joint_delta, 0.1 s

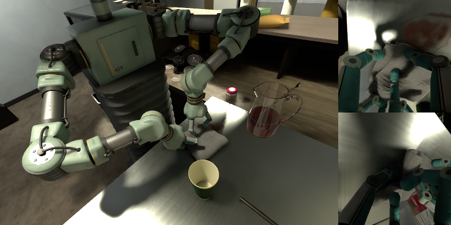R joints 72 28 -96 112 -123 62 153, 407 27 930, -2 50 -87, -8 86 50, 10, tips 0 0 147, 16 10 108, -17 10 108. L joints 93 30 -119 125 -129 76 133, 379 116 936, 4 -4 -100, 56 83 -1, 43, tips 0 29 147, 25 -15 146, -26 -15 147. Torso joints 464. Camera 769 -218 1519, -65 35 -68, 59 79 -15

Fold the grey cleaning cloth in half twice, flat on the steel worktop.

R478519517495527464473501t500499500i500499500m500500500 L497499499496502498497504t500501500i500500500m496497501
